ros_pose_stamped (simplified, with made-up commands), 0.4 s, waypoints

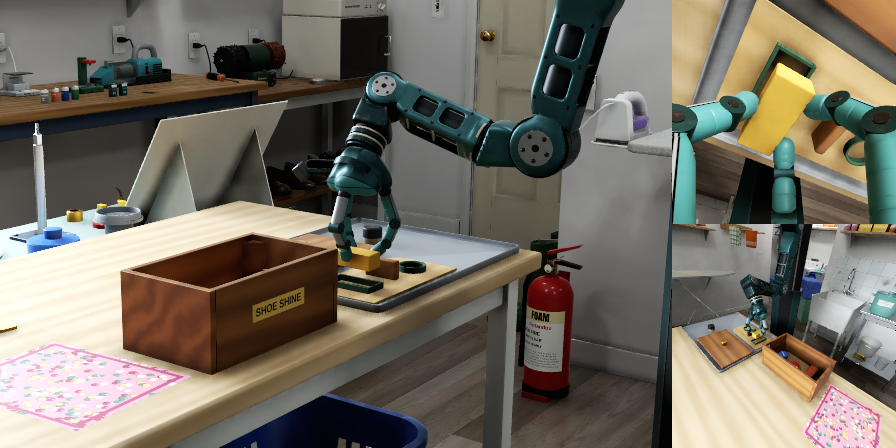R 418 -70 70, 0 0 -100, -53 -85 0, 39, tips 0 -31 152, 22 13 151, -23 13 151. Base. Camera 334 1629 512, 7 -97 -23, -100 -7 1
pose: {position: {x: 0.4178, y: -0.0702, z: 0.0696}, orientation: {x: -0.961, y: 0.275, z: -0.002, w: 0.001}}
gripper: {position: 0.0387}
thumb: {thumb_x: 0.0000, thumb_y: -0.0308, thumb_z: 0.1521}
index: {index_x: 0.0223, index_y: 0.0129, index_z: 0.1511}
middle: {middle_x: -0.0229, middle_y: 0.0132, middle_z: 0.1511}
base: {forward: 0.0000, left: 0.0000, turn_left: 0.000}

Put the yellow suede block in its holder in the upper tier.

pose: {position: {x: 0.4196, y: -0.0712, z: 0.0554}, orientation: {x: -0.960, y: 0.281, z: -0.002, w: 0.000}}
gripper: {position: 0.0237}
thumb: {thumb_x: 0.0000, thumb_y: -0.0205, thumb_z: 0.1488}
index: {index_x: 0.0201, index_y: 0.0057, index_z: 0.1493}
middle: {middle_x: -0.0215, middle_y: 0.0060, middle_z: 0.1495}
base: {forward: -0.0001, left: 0.0000, turn_left: 0.000}
